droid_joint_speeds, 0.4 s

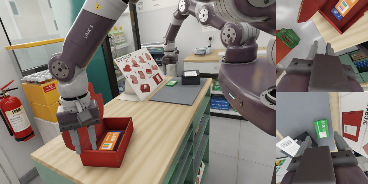R joints 55 58 -2 81 1 43 -123, 344 -593 91, 0 1 -100, 92 -39 0, 79. L joints 5 47 4 84 0 42 -65, 557 227 147, 8 1 -100, -86 -50 -7, 30. Torso joints 786. Base. Camera 304 557 432, 23 -90 -37, -97 -19 -14

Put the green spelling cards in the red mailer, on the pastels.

[0.01, 0.04, 0.00, -0.04, 0.00, 0.01, -0.01, 0.16, 0.00, 0.00, 0.00, 0.00, 0.00, 0.00, 0.00, 0.68, 0.000, 0.000, 0.000, 0.000]
